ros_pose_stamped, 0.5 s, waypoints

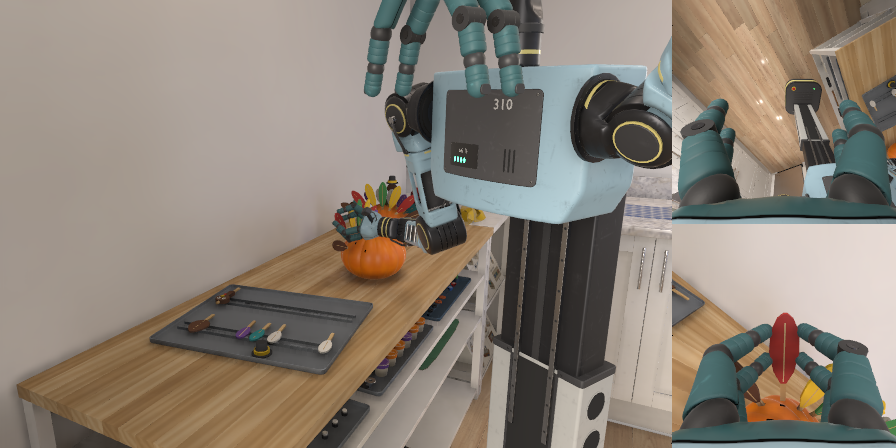R -38 -691 207, 49 -87 1, -61 -33 72, 23, tips 19 -19 130, 19 21 131, -19 20 131, -19 -20 130. L 449 239 594, 0 0 -100, 0 -100 0, 112, tips 19 66 131, 19 -66 131, -19 -66 131, -19 66 131. Base. Camera 762 583 587, -51 -82 -25, -85 53 -1
right_pose: {position: {x: -0.0378, y: -0.6909, z: 0.2067}, orientation: {x: 0.697, y: -0.088, z: 0.425, w: 0.571}}
right_gripper: {position: 0.0233}
right_thumb: {thumb_x: 0.0186, thumb_y: -0.0189, thumb_z: 0.1300}
right_index: {index_x: 0.0186, index_y: 0.0206, index_z: 0.1306}
right_middle: {middle_x: -0.0186, middle_y: 0.0202, middle_z: 0.1306}
right_ring: {ring_x: -0.0186, ring_y: -0.0204, ring_z: 0.1304}
left_pose: {position: {x: 0.4488, y: 0.2394, z: 0.5944}, orientation: {x: 1.000, y: 0.001, z: -0.001, w: 0.000}}
left_gripper: {position: 0.1117}
left_thumb: {thumb_x: 0.0186, thumb_y: 0.0661, thumb_z: 0.1310}
left_index: {index_x: 0.0186, index_y: -0.0661, index_z: 0.1310}
left_middle: {middle_x: -0.0186, middle_y: -0.0661, middle_z: 0.1310}
left_ring: {ring_x: -0.0186, ring_y: 0.0661, ring_z: 0.1310}
base: {forward: 0.0000, left: 0.0000, turn_left: 0.000}

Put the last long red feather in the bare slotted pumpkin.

right_pose: {position: {x: -0.0443, y: -0.6939, z: 0.1987}, orientation: {x: 0.697, y: -0.088, z: 0.425, w: 0.571}}
right_gripper: {position: 0.0091}
right_thumb: {thumb_x: 0.0183, thumb_y: 0.0001, thumb_z: 0.1222}
right_index: {index_x: 0.0186, index_y: -0.0094, index_z: 0.1161}
right_middle: {middle_x: -0.0186, middle_y: -0.0113, middle_z: 0.1149}
right_ring: {ring_x: -0.0186, ring_y: 0.0101, ring_z: 0.1152}
left_pose: {position: {x: 0.4488, y: 0.2386, z: 0.5945}, orientation: {x: 1.000, y: 0.000, z: -0.001, w: 0.001}}
base: {forward: -0.0002, left: -0.0001, turn_left: 0.000}
